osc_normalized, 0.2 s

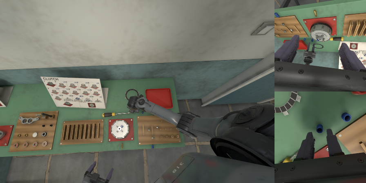R 392 -160 817, 0 0 -100, -92 -40 0, 31. L 211 205 1010, 27 -48 -83, 85 53 -2, 94. Base. Head -39 69. Camera 203 -36 1804, 28 -23 -93, -64 -77 0

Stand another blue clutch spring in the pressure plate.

[0.006, 0.001, -0.116, 0.000, 0.000, 0.000, 0.34, 0.000, 0.000, 0.000, 0.000, 0.000, 0.000, -0.99, 0.000, 0.000, 0.000, 0.000, 0.000]
